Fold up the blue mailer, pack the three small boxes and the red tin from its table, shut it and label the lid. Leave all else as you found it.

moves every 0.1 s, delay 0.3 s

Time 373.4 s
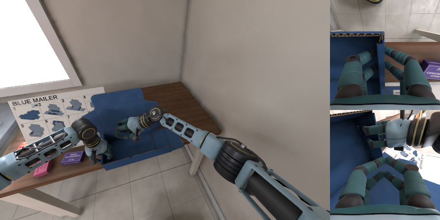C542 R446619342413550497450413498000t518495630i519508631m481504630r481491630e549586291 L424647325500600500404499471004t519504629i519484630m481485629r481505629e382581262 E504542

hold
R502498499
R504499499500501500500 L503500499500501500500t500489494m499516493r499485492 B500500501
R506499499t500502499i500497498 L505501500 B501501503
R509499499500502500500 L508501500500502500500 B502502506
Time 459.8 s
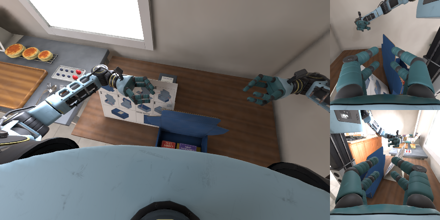C566 R581600315401504488488500599026t519479631i519521631m481521631r481479631e622564253 L484607317592503460460499408026t518521631i519479631m481479631r481521631e394590274 E506566

B485501498
B470503495
B455504493
B446505491
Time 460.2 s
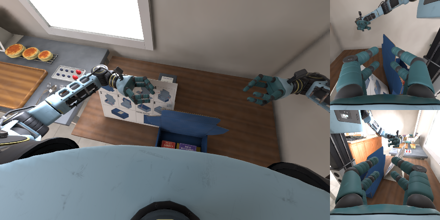C566 R581600315401504488488500599026t519479631i519521631m481521631r481479631e622564253 L483608317592503460460498408026t518521631i519479631m481479631r481521631e394590274 E506566

B442505491
B445505491
B453504493
B466504495
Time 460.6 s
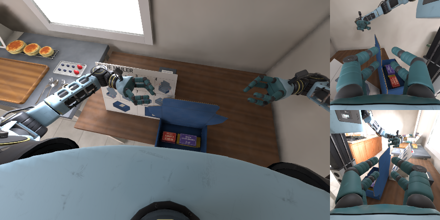C566 R581600313401504488488500599026t519479631i519521631m481521631r481479631e622563247 L483607315592503460460498408026t518521631i519479631m481479631r481521631e392589269 E506566

B481502497
hold
hold
hold
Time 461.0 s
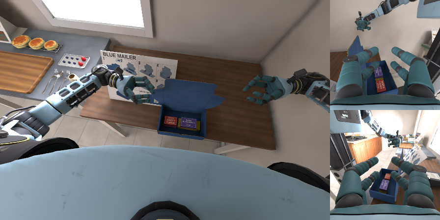C566 R581600316401504488488499599026t519479631i519521631m481521631r481479631e622564256 L484607318592503460460499408026t518521631i519479631m481479631r481521631e394590277 E506566

hold
hold
hold
hold
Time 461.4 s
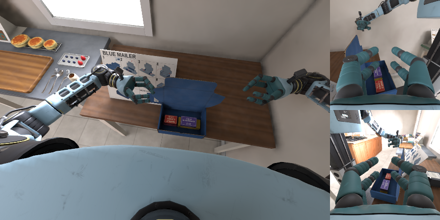C566 R581600315401504488488500599026t519479631i519521631m481521631r481479631e622564253 L483608317592503460461498408026t518521631i519479631m481479631r481521631e394590274 E506566

hold
R498501502 L500501503
R493509509499500500500 L502504515
R486518517498500501500 L504508529499501500500
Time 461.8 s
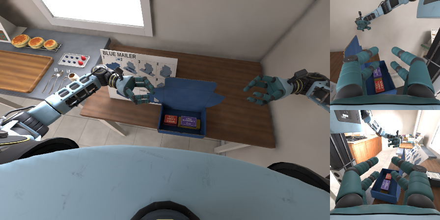C566 R581600315401504488488499599026t519479631i519521631m481521631r481479631e622564254 L484607317592503460460499408026t518521631i519479631m481479631r481521631e394590275 E506566

R479528527 L506513545
R474533533497500501500 L508515555498500500500
R474533533 L509516554
R476528527 L508514546500499501500
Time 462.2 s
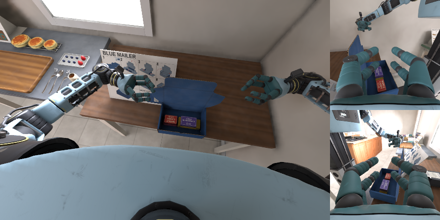C566 R579602317401504488488500599026t519479631i519521631m481521631r481479631e621566257 L484609321592503460460498408026t518521631i519479631m481479631r481521631e397591278 E506566

R483518516499501499500 L505510528
L502504513
L501501503
R498500499
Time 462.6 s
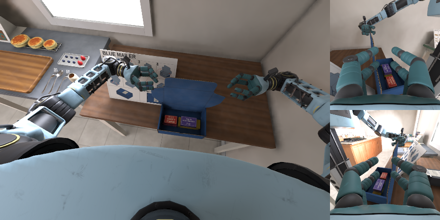C566 R572613327401502487487503599026t519479631i519521631m481521631r481479631e611574268 L487614337591501459459496409026t518521631i519479631m481479631r481521631e411592290 E506566

hold
hold
hold
R485499501501500500500 L512499497501499500500
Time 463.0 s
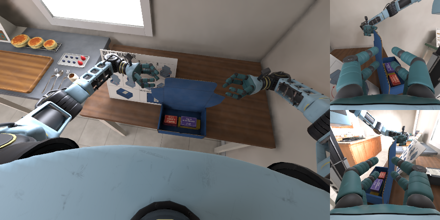C566 R570615330401503488488504599026t519479631i519521631m481521631r481479631e609575271 L487615342592502460460497408026t518521631i519479631m481479631r481521631e415592293 E506566

R471499503502500500500 L525499494
R459499504 L537499492
R458499504502500500500t500504500i500495500m500495500r500505500 L539499493501500500500t500495500i500504500m500505500r500496500
R468499503503500499500 L530499494503500499500
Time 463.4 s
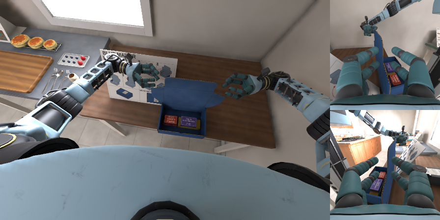C566 R569615330401503488488504599026t519479631i519521631m481521631r481479631e609575271 L488615342592503460460497408026t518521631i519479631m481479631r481521631e415592293 E506566

R481499500505500499500t500504500i500495500m500495500r500505500 L517499495506500499500t500495500m500505500r500496500
R491498498507500499500t500504500i500495500m500495500r500505500 L507499496508499499500t500495500i500504500m500505500r500496500
R496498496509500499500t500504500i500495500m500495500r500505500 L501499496509500499500t500495500i500504500m500505500r500496500
R498498496509500499500t500504500i500495500m500495500r500505500 L499499496509500499500t500495500m500505500r500496500
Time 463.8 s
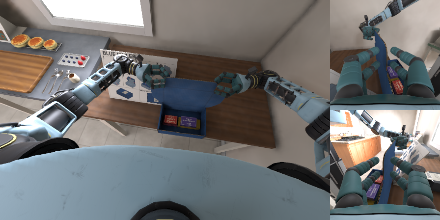C566 R557615332401503488488502599022t519481631i519519631m481519631r481481631e609576271 L499615340592503460460498408022t518519631i519481631m481481631r481519631e419593294 E506566

R499499495512500498500t500504500i500495500m500495500r500505500 L498499494512500498500t500495500i500504500m500505500r500496500
R498500487525500496500t500504500i500495500m500495500r500505500 L498500487525500496500t500495500i500504500m500505500r500496500
R497502477540500494500t500504500i500499500m500495500r500501500 L496502477540500494500t500495500m500505500r500496500e476507478
R495504468554500493500t500504500m500495500 L495504468553500492500t500495500i500504500m500505500r500501500e469509468
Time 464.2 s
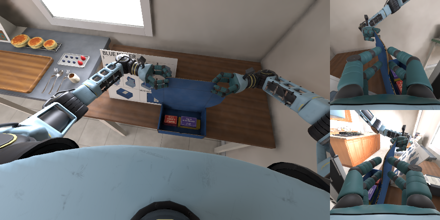C566 R554615331401505488488493599010t519486631i519513631m481513631r481487631e610575270 L502615339592506461461507408010t518512631i519485631m481487631r481514631e419594293 E506566

R494507463561500492500t500504500m500496500r500501499 L494507463561500491500t500498499i500502499m500502499r500497499e466509461
R494511461564500491500t500504500i500498499m500497500 L494511462564500491500t500494496i500513494m500511494r500486494e466507457
R495515462565500490500t500501499i500492497m500496498r500509497 L494515462565500491500t500487492i500524488m500520488r500473487e469506453
R495520465565500490500t500506496i500482492m500487493r500519492 L494520465565500491500t500483489i500532481m500525482r500467480e475507451
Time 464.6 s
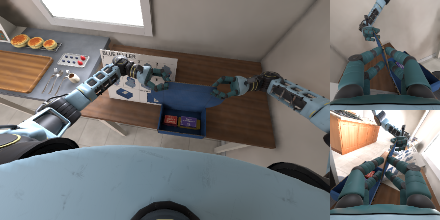C566 R553616326401514492487458590006t519491631i519513632m481507631r481487632e616573262 L501616333593514465462542417003t518506631i519487631m481493631r481513632e411595287 E506566

R495523468566499490500t500513492i500472485m500478486r500528485 L494523468566501491500t500485491m500522485r500469481e481508449
R496526472566499490500t500516490i500467480m500473481r500533480 L495526472566501491500r500470482e489510449
R497528476564500490500 L495528477565500492500i500529483e498512449
R498527481558500491500t500514492 L496527482558500493500
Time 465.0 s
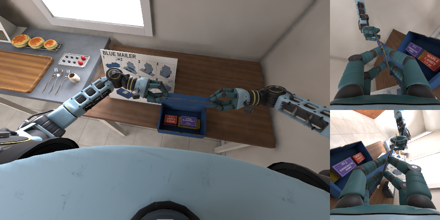C566 R552620315403525508480411540002t519495629i519513632m481503630r481488632e623568247 L500620322595525480470589467000t519503629i519488631m481498628r481511631e401598273 E506566

R499523485548500492500t500511494i500476487m500480487r500524486 L496523486548500494500t500488493i500522488m500517490r500477488
R500514492526500495500t500504498i500492496m500493496r500508496 L497514493526500497500t500496498i500508497m500506497r500492497
R501504499503500499500t500499500i500501500m500501500r500499500 L498504500503500500500t500501500i500499500m500499500r500501500
R502493506477500503500t500497500i500503500m500503500r500497500 L500493507476500504500t500503500i500497500m500497500r500503500
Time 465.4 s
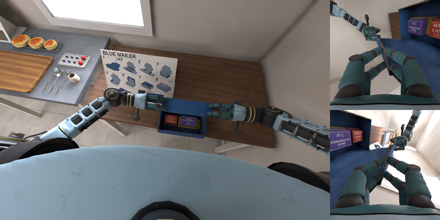C566 R550629307406522526471409472000t519497628i519511631m481503630r481490631e624567239 L499629315597523498479591536000t519503629i519489630m481498628r481511631e399601256 E506566

R502486511458500505500t500495500i500504500m500504500r500495500 L501485512457500506500t500505500i500496500m500496500r500505500
R502481516446500507500t500486501i500511499m500516500r500489499 L502481515446500508500t500516501i500488500m500486501r500512500
R503479519440500508500t500487502i500512499m500518500r500492500 L502478518441500508500i500487500m500483502r500508500e501490545
R503477523439500508500t500490502i500510499m500516500 L502477522439501509500t500510501i500488499m500484501e509492546
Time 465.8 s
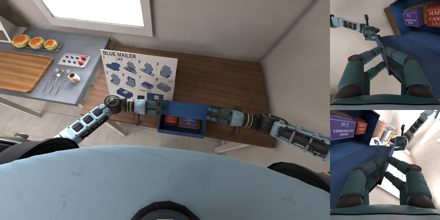C566 R550631306406521529468415458003t519495629i519514631m481505630r481488631e624568238 L498631313598521502481585549002t519505629i519486631m481495629r481512631e400602253 E506566

R505477524441500508500i500506499m500505500 L500476524441501508500i500492499m500493501
R515480518453500506500i500503500 L489480522453501507500i500500499m500499501
R528486511467499503500t500492500i500505500m500505501r500493500 L475486519468500506500t500509501i500497501m500494501r500508500
R540492505487497498500t500486500i500507501m500511501r500487500 L462491516488503506500t500514501i500495501m500489500r500513500
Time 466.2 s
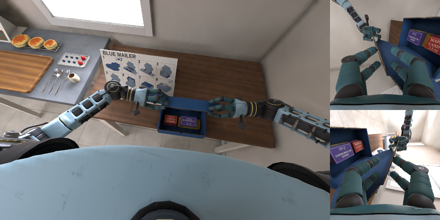C566 R551626310405526516476403509026t519482630i519524631m481520630r481480631e624567243 L499626317596526489474597498027t519519630i519475631m481482630r481521631e399599266 E506566

R546495503504493491500 L455495515507507507500t500512500
R544497507523487482500m500507500 L459497518527513511500
R539499511537481474500i500501500 L465499522543519515500
R534500516547477469500 L471501524554523518500
